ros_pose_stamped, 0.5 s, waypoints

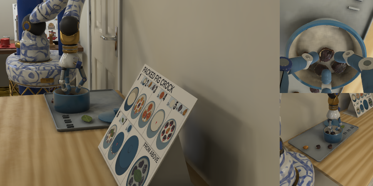R 547 102 886, 0 0 -100, -31 -95 0, 31, tips 0 -24 146, 20 12 147, -20 12 146. Base. Camera 2337 -142 1341, -93 27 -25, 28 96 1
pose: {position: {x: 0.5466, y: 0.1025, z: 0.8856}, orientation: {x: -0.988, y: 0.155, z: -0.001, w: 0.001}}
gripper: {position: 0.0310}
thumb: {thumb_x: 0.0000, thumb_y: -0.0236, thumb_z: 0.1463}
index: {index_x: 0.0202, index_y: 0.0120, index_z: 0.1466}
middle: {middle_x: -0.0203, middle_y: 0.0117, middle_z: 0.1465}
base: {forward: 0.0000, left: 0.0000, turn_left: 0.000}

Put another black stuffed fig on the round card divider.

pose: {position: {x: 0.5467, y: 0.1026, z: 0.8884}, orientation: {x: -0.982, y: 0.189, z: -0.001, w: 0.000}}
gripper: {position: 0.0244}
thumb: {thumb_x: 0.0000, thumb_y: -0.0091, thumb_z: 0.1468}
index: {index_x: 0.0182, index_y: 0.0120, index_z: 0.1496}
middle: {middle_x: -0.0199, middle_y: 0.0112, middle_z: 0.1505}
base: {forward: -0.0001, left: -0.0001, turn_left: 0.000}
